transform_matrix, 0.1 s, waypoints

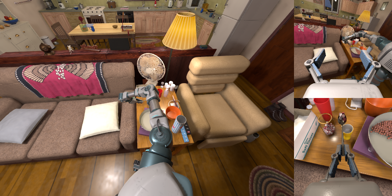R 313 -657 97, -64 -46 -62, -58 82 0, 8. L 476 193 531, 6 -100 -7, -98 -7 17, 96. Base. Head -72 50. Camera 63 -75 915, 19 -61 -77, -95 -31 0
right matrix: -0.502 -0.578 -0.643 0.313 -0.356 0.816 -0.456 -0.657 0.788 0.000 -0.616 0.097; gripper: 0.008
left matrix: 0.170 -0.984 0.057 0.476 -0.059 -0.068 -0.996 0.193 0.984 0.166 -0.069 0.531; gripper: 0.096
base: 0.000 0.000 0.000
head: -1.259 0.874

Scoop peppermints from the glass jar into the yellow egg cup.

right matrix: -0.541 -0.571 -0.617 0.311 -0.380 0.821 -0.426 -0.639 0.750 0.004 -0.661 0.097; gripper: 0.000
left matrix: 0.168 -0.984 0.054 0.476 -0.060 -0.065 -0.996 0.193 0.984 0.164 -0.070 0.531
base: 0.000 0.000 0.001
head: -1.243 0.873
